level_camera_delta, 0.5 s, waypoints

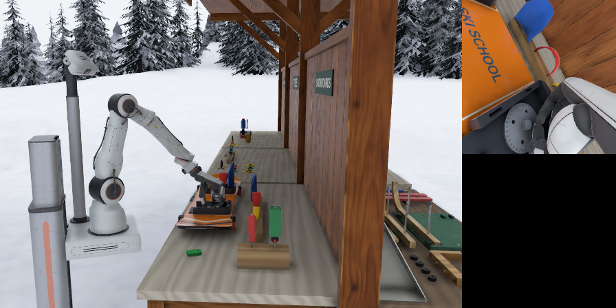R -83 611 1967, 8 95 -30, 96 0 28, 0, tips 25 52 154, 26 76 156, 9 62 97, -14 58 86, -31 57 78. Base. Camera 677, 0 17 99, 100 0 0

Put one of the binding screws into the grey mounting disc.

R498503502500500500500t500503500i501498499m500500500r500500500l500500500 B500500500
